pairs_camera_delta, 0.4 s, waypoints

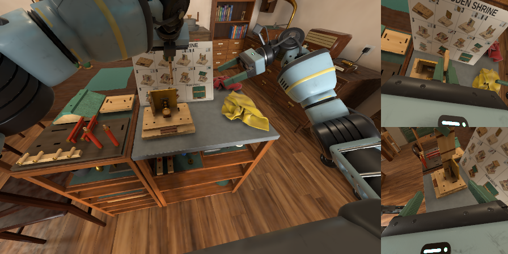R 124 -194 472, -89 32 31, -2 -71 70, 110. L -76 -251 455, -14 3 99, 98 -14 14, 7. Base. Head -10 46. Camera 1232, 0 -69 -72

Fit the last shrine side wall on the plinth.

R: position x=+0 y=+0 z=+0 | L: position x=+25 y=+55 z=+73 rotation rx=+0.4 ry=-0.1 rz=-0.4 grip=-7 | base forward=+0 left=+0 turn_left=+0.0
